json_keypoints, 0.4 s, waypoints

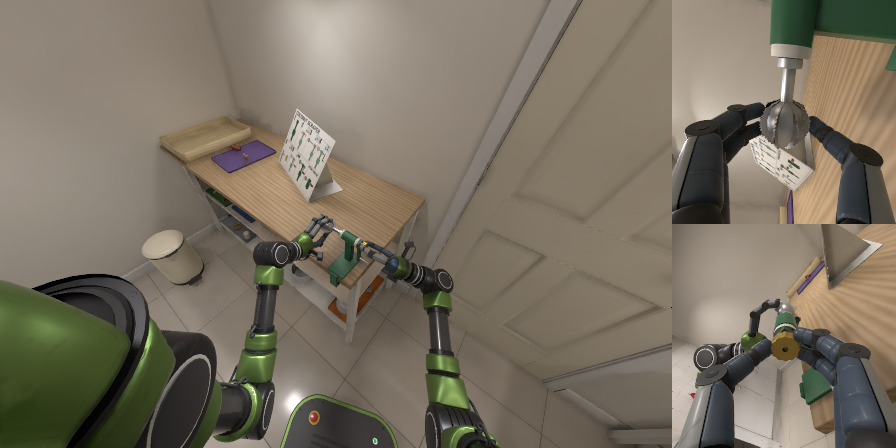R 559 56 987, 38 93 -1, 66 -28 -70, 22, tips 0 -20 144, 12 19 146, -12 19 146. L 618 202 984, 92 -40 1, 1 -1 -100, 43, tips 0 32 145, 12 -28 146, -12 -27 146. Base. Head 16 46. Camera 112 24 1550, 67 19 -72, 28 -96 0
{"right": {"points": [513.6, -55.3, 988.1, 545.5, 61.4, 1001.9, 572.9, 50.0, 972.8], "thumb": [0.0, -19.9, 144.3], "index": [11.5, 18.8, 145.9], "middle": [-11.5, 18.9, 145.7]}, "left": {"points": [507.8, 250.1, 982.6, 617.8, 201.5, 952.2, 617.4, 201.9, 1015.0], "thumb": [0.0, 31.9, 145.3], "index": [11.5, -28.5, 145.7], "middle": [-11.5, -27.4, 145.7]}, "base": [0.0, 0.0, 0.000], "head": [0.280, 0.802]}

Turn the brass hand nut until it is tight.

{"right": {"points": [515.3, -57.0, 987.9, 563.1, 53.0, 1001.4, 557.3, 55.4, 975.2], "thumb": [0.0, 0.6, 135.9], "index": [11.5, 1.1, 139.1], "middle": [-11.5, 2.0, 139.7]}, "left": {"points": [507.3, 249.3, 982.8, 617.3, 200.7, 960.0, 617.0, 201.1, 1007.8], "thumb": [0.0, 6.0, 137.3], "index": [11.5, -9.4, 139.7], "middle": [-11.5, -8.3, 139.8]}, "base": [0.1, 0.2, 0.000], "head": [0.279, 0.801]}
